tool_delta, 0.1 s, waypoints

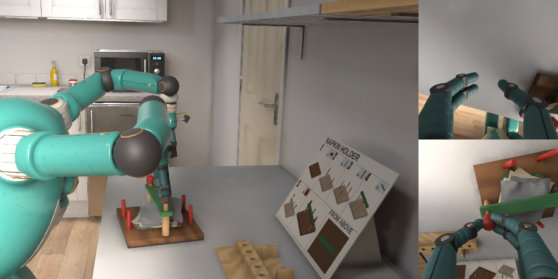R -107 422 1196, 13 99 7, -18 -5 98, 12, tips 0 -16 145, 12 12 145, -12 15 146. L -137 415 1629, -1 100 0, 44 0 -90, 34, tips 0 26 146, 12 -25 147, -12 -25 146. Base. Camera 559, 1 22 98, 100 -3 0

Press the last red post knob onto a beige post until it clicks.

R500501503500501500488t500523488i500484492m500478490 L500500500500501501501t500500500i500500500m500500500 B500500500
